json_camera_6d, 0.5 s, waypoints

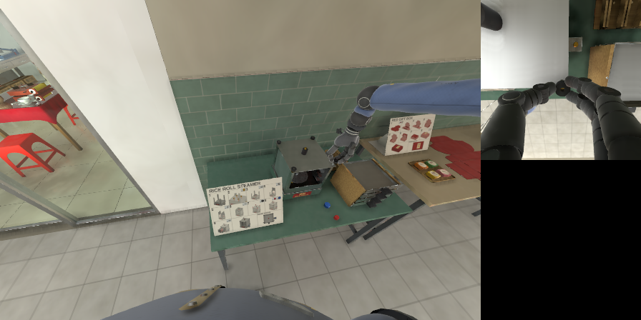R 530 -3 893, 0 70 71, 100 -7 6, 15, tips 0 -20 176, 15 16 177, -15 20 177. Base. Camera 975, -1 -70 -71
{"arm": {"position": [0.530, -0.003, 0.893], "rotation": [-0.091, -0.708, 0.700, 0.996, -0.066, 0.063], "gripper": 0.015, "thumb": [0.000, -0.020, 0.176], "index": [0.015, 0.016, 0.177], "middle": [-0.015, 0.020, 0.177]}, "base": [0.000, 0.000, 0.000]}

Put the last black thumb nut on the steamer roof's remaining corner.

{"arm": {"position": [0.528, 0.008, 0.904], "rotation": [-0.092, -0.710, 0.698, 0.996, -0.066, 0.063], "gripper": 0.000, "thumb": [0.000, 0.003, 0.166], "index": [0.015, 0.004, 0.172], "middle": [-0.015, -0.003, 0.168]}, "base": [0.000, 0.001, 0.000]}
